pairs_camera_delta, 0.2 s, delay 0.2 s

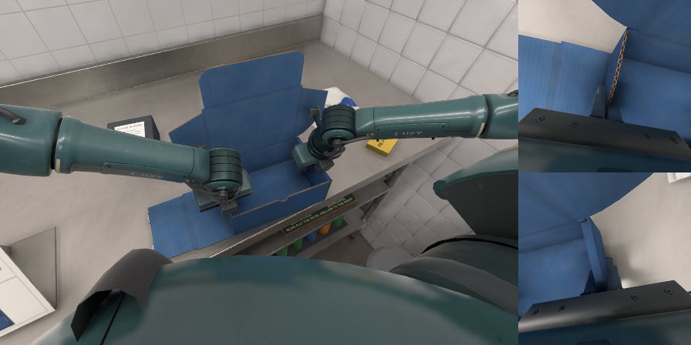R 120 -12 638, -12 36 93, 92 -31 24, 10. L -85 70 577, -13 35 93, 92 -31 25, 2. Base. Head -24 51. Camera 509, 0 -63 -78

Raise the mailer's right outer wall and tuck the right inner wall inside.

R: position x=+3 y=+12 z=+17 rotation rx=-0.7 ry=+0.9 rz=+0.1 grip=+15 | L: position x=-1 y=+6 z=+7 rotation rx=+0.0 ry=-0.3 rz=+0.2 grip=-2 | base forward=+0 left=+0 turn_left=+0.0
